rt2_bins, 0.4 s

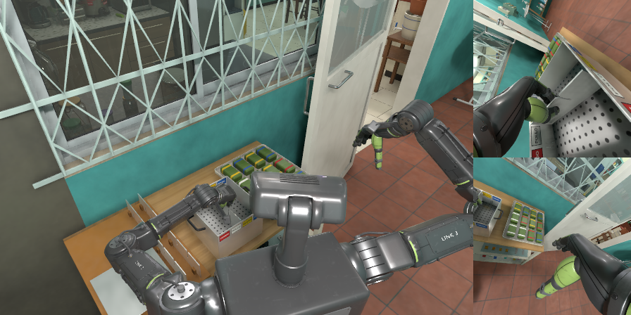R 345 -402 449, 0 0 -100, 100 0 0, 96, tips 15 -12 123, 21 106 124, 4 106 125, -13 107 122, -28 104 102. L 551 12 135, 38 9 -92, -41 91 -8, 0, tips 16 -39 124, 25 -51 126, 6 -53 125, -10 -43 56, -22 -42 51. Base. Camera -328 207 1089, 75 -21 -62, -28 -96 -1

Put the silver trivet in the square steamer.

0 128 128 128 128 128 128 0 128 128 128 128 128 128 128 128 128 128 128 128 128 128 128 129 129 97 128 129 128 255 128 128 128 128 128 128 128 128 128 128 128 128 128 128 128 128 128 128
